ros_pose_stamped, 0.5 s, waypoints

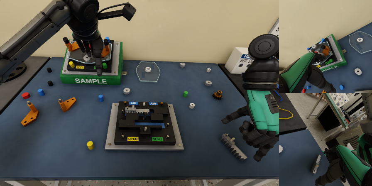R 276 -349 62, 3 17 -98, -100 -7 -4, 64, tips 15 -7 124, 15 100 125, 6 43 74, -10 40 66, -22 39 60. L 596 -10 133, 0 0 -100, -100 0 0, 96, tips 15 12 123, 21 -106 124, 4 -106 125, -13 -107 122, -28 -104 102. Base. Head -16 32. Camera 175 -24 380, 69 -23 -69, -26 -96 6
right_pose: {position: {x: 0.2765, y: -0.3493, z: 0.0621}, orientation: {x: -0.731, y: 0.677, z: 0.048, w: 0.074}}
right_gripper: {position: 0.0636}
right_thumb: {thumb_x: 0.0154, thumb_y: -0.0068, thumb_z: 0.1241}
right_index: {index_x: 0.0151, index_y: 0.1004, index_z: 0.1254}
right_middle: {middle_x: 0.0063, middle_y: 0.0432, middle_z: 0.0739}
right_ring: {ring_x: -0.0101, ring_y: 0.0403, ring_z: 0.0658}
right_little: {little_x: -0.0215, little_y: 0.0386, little_z: 0.0599}
left_pose: {position: {x: 0.5962, y: -0.0104, z: 0.1332}, orientation: {x: 0.708, y: -0.707, z: 0.000, w: 0.000}}
left_gripper: {position: 0.0960}
left_thumb: {thumb_x: 0.0150, thumb_y: 0.0121, thumb_z: 0.1231}
left_index: {index_x: 0.0210, index_y: -0.1056, index_z: 0.1242}
left_middle: {middle_x: 0.0038, middle_y: -0.1064, middle_z: 0.1254}
left_ring: {ring_x: -0.0126, ring_y: -0.1069, ring_z: 0.1215}
left_little: {little_x: -0.0281, little_y: -0.1044, little_z: 0.1022}
base: {forward: 0.0000, left: 0.0000, turn_left: 0.000}
head: {pan: -0.273, tilt: 0.557}

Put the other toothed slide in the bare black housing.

right_pose: {position: {x: 0.2720, y: -0.3562, z: 0.0428}, orientation: {x: -0.764, y: 0.639, z: 0.052, w: 0.074}}
right_gripper: {position: 0.0640}
right_thumb: {thumb_x: 0.0149, thumb_y: -0.0077, thumb_z: 0.1242}
right_index: {index_x: 0.0152, index_y: 0.1000, index_z: 0.1255}
right_middle: {middle_x: 0.0063, middle_y: 0.0432, middle_z: 0.0740}
right_ring: {ring_x: -0.0101, ring_y: 0.0403, ring_z: 0.0657}
right_little: {little_x: -0.0213, little_y: 0.0386, little_z: 0.0600}
left_pose: {position: {x: 0.5964, y: -0.0104, z: 0.1331}, orientation: {x: 0.707, y: -0.707, z: 0.000, w: 0.000}}
left_thumb: {thumb_x: 0.0150, thumb_y: 0.0120, thumb_z: 0.1231}
left_index: {index_x: 0.0211, index_y: -0.1056, index_z: 0.1242}
left_middle: {middle_x: 0.0039, middle_y: -0.1069, middle_z: 0.1253}
head: {pan: -0.275, tilt: 0.556}
